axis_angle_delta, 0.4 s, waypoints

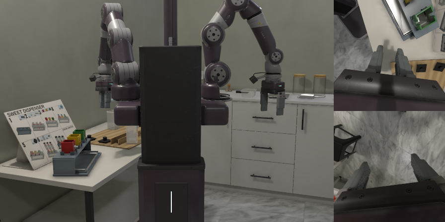R 54 -417 298, 0 0 -100, 92 40 0, 94. L 342 336 271, -17 2 -99, 66 74 -10, 30. Base. Camera -1496 -21 592, 98 3 -19, 2 -100 -1

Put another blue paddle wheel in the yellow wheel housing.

left position: 7.3 -2.1 1.6; rotation: -0.08 -0.71 0.70 26.3
base: 0.0 0.0 0.0
